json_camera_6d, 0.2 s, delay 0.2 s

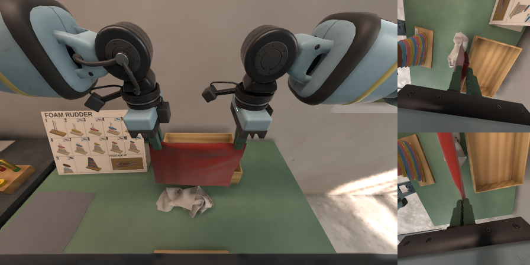R 105 29 350, 0 74 67, -1 -67 74, 2. L -108 27 347, 0 73 68, -1 -68 73, 12. Base. Head 0 43. Camera 587, 0 -73 -68
{"right": {"position": [0.105, 0.029, 0.350], "rotation": [-1.000, 0.011, -0.010, -0.015, -0.675, 0.738], "gripper": 0.002}, "left": {"position": [-0.108, 0.027, 0.347], "rotation": [-1.000, 0.011, -0.008, -0.013, -0.684, 0.729], "gripper": 0.012}, "base": [0.000, 0.000, 0.000], "head": [-0.001, 0.752]}

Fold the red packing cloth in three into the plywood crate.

{"right": {"position": [0.108, -0.029, 0.404], "rotation": [-1.000, 0.011, -0.010, -0.014, -0.678, 0.735], "gripper": 0.004}, "left": {"position": [-0.104, -0.031, 0.400], "rotation": [-1.000, 0.010, -0.010, -0.014, -0.686, 0.728], "gripper": 0.009}, "base": [0.000, 0.000, 0.000], "head": [-0.001, 0.749]}
